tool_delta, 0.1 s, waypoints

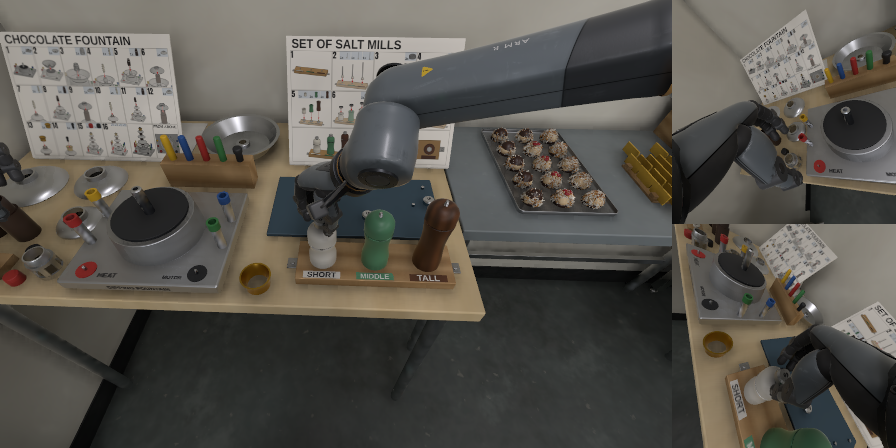R -28 400 360, 0 100 0, -62 0 78, 31, tips 17 23 123, 26 70 124, 6 71 125, -13 41 66. L -444 287 310, -1 100 0, 47 1 -88, 60, tips 16 -8 124, 27 -85 125, 6 -85 125, -13 -40 66. Base. Head 0 49. Camera 1394, 0 75 66, 100 0 0

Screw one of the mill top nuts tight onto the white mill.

R499500500500500501499t500500500i500499500m500499500r500500500 L500500501500500501501t500500500i500500500m500499500r500500500 B500500500
